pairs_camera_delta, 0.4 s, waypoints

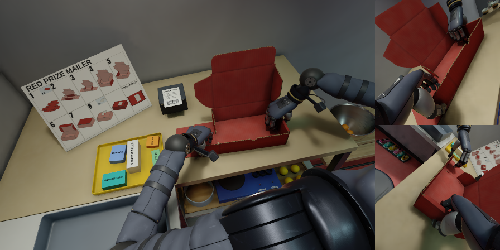R 357 9 898, 25 62 74, -96 26 11, 4, tips 16 40 123, 21 59 123, 5 59 123, -12 58 121, -27 65 109. L 68 79 856, 21 50 84, -42 82 -39, 42, tips 15 -18 124, 21 -75 125, 4 -75 125, -13 -76 122, -27 -78 109. Base. Camera 739, -13 -65 -75

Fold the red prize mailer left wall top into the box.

R: position x=+7 y=+10 z=+12 rotation rx=-0.2 ry=+0.9 rz=-0.8 grip=-4 thumb thumb_x=+3 thumb_y=+30 thumb_z=-16 index index_x=-1 index_y=-12 index_z=-4 middle middle_x=+0 middle_y=-5 middle_z=-2 ring ring_x=+0 ring_y=-2 ring_z=-1 little little_x=+0 little_y=+0 little_z=+0 | L: position x=+32 y=-44 z=+33 rotation rx=+0.7 ry=+7.0 rz=+12.1 grip=-1 thumb thumb_x=+0 thumb_y=-1 thumb_z=+0 index index_x=+0 index_y=+0 index_z=+0 middle middle_x=+0 middle_y=+0 middle_z=+0 ring ring_x=+0 ring_y=+1 ring_z=+0 little little_x=+0 little_y=+0 little_z=+0 | base forward=+0 left=+0 turn_left=+0.0
